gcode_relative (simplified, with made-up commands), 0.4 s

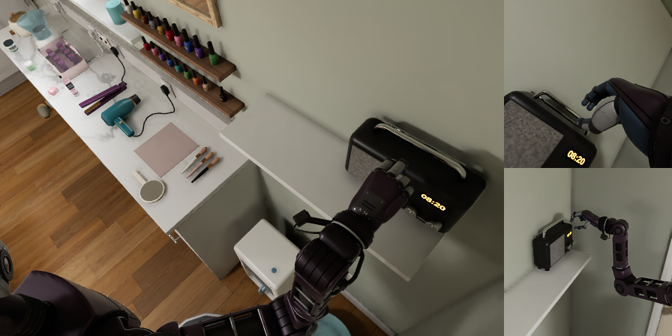R 532 -437 202, 81 -24 -54, 52 -15 84, 22, tips 12 22 104, 20 56 105, 5 56 105, -9 34 56, -18 33 50. Camera 193 -436 711, 42 37 -83, 48 -86 -14

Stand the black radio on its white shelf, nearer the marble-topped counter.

G91 G1 X44.1 Y-10.7 Z-2.7 A0.0 B0.0 C0.0 S22.0
